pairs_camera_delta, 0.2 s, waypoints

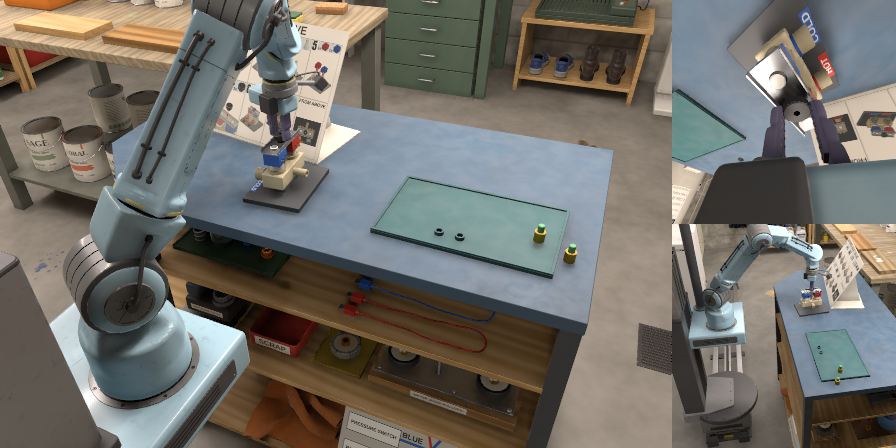R -105 -184 1166, 4 80 59, -73 -38 57, 26. Base. Camera 675, -3 -80 -59

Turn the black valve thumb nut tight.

position x=-3 y=+1 z=-1 rotation rx=+0.4 ry=+8.5 rz=+6.3 grip=-26 | base forward=+0 left=+1 turn_left=+0.0
